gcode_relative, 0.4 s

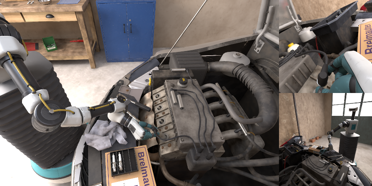R 326 -699 771, 71 -58 -40, -60 -79 10, 6, tips 19 33 124, 19 63 125, 6 45 63, -10 43 56, -22 42 51. Camera -25 -915 1454, 52 48 -71, 68 -74 0

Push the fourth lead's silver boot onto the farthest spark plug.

G91 G1 X4.5 Y-3.8 Z-8.0 A0.7 B1.0 C-0.2 S0.0
